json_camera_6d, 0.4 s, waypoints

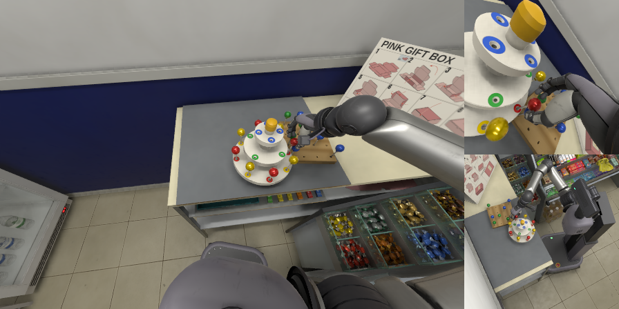R 186 -44 484, -4 57 82, -19 -81 56, 34, tips 13 16 105, 20 62 106, 6 63 106, -8 33 55. Base. Head 9 56. Camera 512, 0 -55 -83
{"arm": {"position": [0.186, -0.044, 0.484], "rotation": [-0.980, 0.137, -0.142, -0.194, -0.807, 0.557], "gripper": 0.034, "thumb": [0.013, 0.016, 0.105], "index": [0.020, 0.062, 0.106], "middle": [0.006, 0.063, 0.106], "ring": [-0.008, 0.033, 0.055]}, "base": [0.000, 0.000, 0.000], "head": [0.160, 0.983]}

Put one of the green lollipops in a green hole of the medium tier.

{"arm": {"position": [0.201, -0.085, 0.505], "rotation": [-0.938, 0.281, -0.203, -0.347, -0.779, 0.522], "gripper": 0.034, "thumb": [0.013, 0.015, 0.105], "index": [0.020, 0.062, 0.106], "middle": [0.005, 0.063, 0.106], "ring": [-0.008, 0.033, 0.055]}, "base": [0.000, 0.000, 0.000], "head": [0.160, 0.983]}
